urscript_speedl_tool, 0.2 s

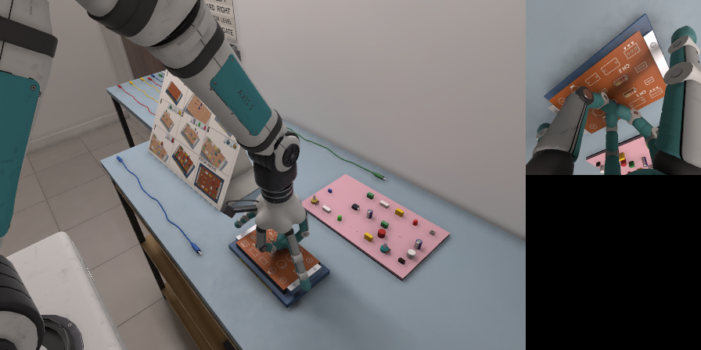R 0 562 478, 1 100 1, 78 -2 63, 0, tips 0 -6 132, 107 -35 134, 7 4 133, -6 4 133, -109 -35 132. Base. Camera 1403, -4 61 79, 100 7 0

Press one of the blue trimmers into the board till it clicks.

speedl(in_tool([0.000, 0.002, -0.003, 0.00, 0.00, 0.00]), a=5)
rq_move(255)
set_thumb([0.000, 0.000, 0.000])
set_index([0.000, 0.000, 0.000])
set_middle([0.000, 0.000, 0.000])
set_ring([0.000, 0.000, 0.000])
set_little([0.000, 0.000, 0.000])
set_base([0.000, 0.000, 0.00])
